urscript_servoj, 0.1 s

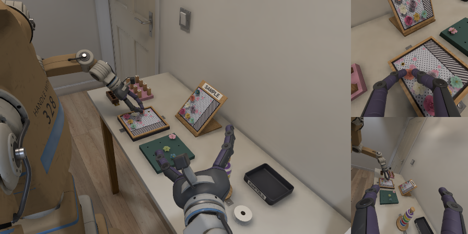R joints -2 53 22 123 -56 33 126, 350 -233 372, 35 93 -7, 86 -29 43, 126, tips 0 -74 146, 0 74 147. L joints -8 36 9 102 -53 -29 131, 407 365 44, 61 -27 -74, -41 -91 0, 9, tips 0 13 146, 0 -13 147. Torso joints 569. Base. Camera 157 -562 718, 33 73 -60, 92 -38 5
servoj([-0.0348, 0.9260, 0.3900, 2.1418, -0.9793, 0.5813, 2.1912]) # right
rq_move(0) # right
set_thumb([0.000, -0.074, 0.146]) # right
set_index([0.000, 0.074, 0.147]) # right
servoj([-0.1400, 0.6280, 0.1637, 1.7781, -0.9304, -0.4991, 2.2951]) # left
rq_move(236) # left
set_thumb([0.000, 0.013, 0.146]) # left
set_index([0.000, -0.013, 0.147]) # left
set_torso([0.569])
set_base([0.000, 0.000, 0.0000])

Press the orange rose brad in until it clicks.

servoj([-0.1327, 0.6404, 0.1714, 1.8280, -0.9718, -0.5214, 2.3592]) # left
rq_move(246) # left
set_thumb([0.000, 0.011, 0.146]) # left
set_index([0.000, -0.011, 0.146]) # left
